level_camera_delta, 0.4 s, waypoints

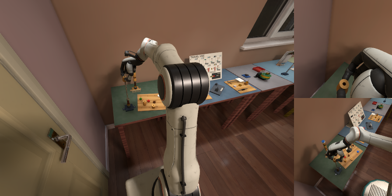R -159 439 676, -32 93 -20, -53 0 85, 11, tips 25 43 155, 25 88 156, 9 64 89, -15 61 79, -31 59 72. Camera 738, 0 67 74, 100 0 0

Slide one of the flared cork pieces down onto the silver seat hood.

R500509500500500500489t501505498i501494498m500500500r500500500l501499501
